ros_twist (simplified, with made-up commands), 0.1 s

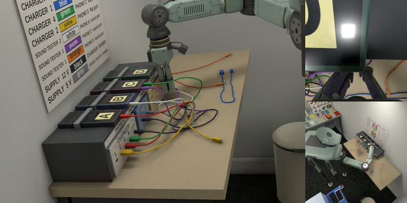R 620 252 851, -2 -2 -100, 72 -69 0, 8. Base. Camera -564 892 1360, 83 -40 -38, -49 -86 -17

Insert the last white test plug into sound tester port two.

twist: {linear: {x: 0.010, y: 0.014, z: 0.003}, angular: {x: 0.00, y: 0.00, z: 0.00}}
gripper: {position: 0.000}
cmd_vel: {linear: {x: 0.000, y: 0.000}, angular: {z: 0.00}}
